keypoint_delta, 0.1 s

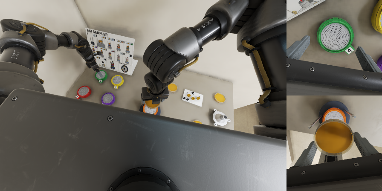R 50 475 174, 0 100 0, 100 0 10, 87. L -389 672 521, 0 100 0, 58 0 -82, 110. Base. Camera 750, 0 92 40, 100 0 0

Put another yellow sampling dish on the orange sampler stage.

R500517500504500501495500500 L500500500 B500500500
